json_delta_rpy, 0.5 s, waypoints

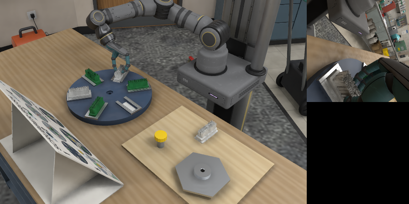R 427 -185 57, 28 18 -94, -52 85 0, 23, tips 13 19 105, 18 54 106, 1 54 105. Base. Camera 1036 654 726, -53 -56 -63, -73 69 0

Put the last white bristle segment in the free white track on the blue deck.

{"arm": {"position": {"x": 17.5, "y": 87.7, "z": 49.1}, "rotation": {"roll": -0.5, "pitch": 0.4, "yaw": -7.7}, "grip": 0.48, "thumb": {"thumb_x": 0.0, "thumb_y": -5.0, "thumb_z": 0.0}, "index": {"index_x": 0.0, "index_y": 11.0, "index_z": 0.0}, "middle": {"middle_x": 2.2, "middle_y": 10.5, "middle_z": 0.0}}}
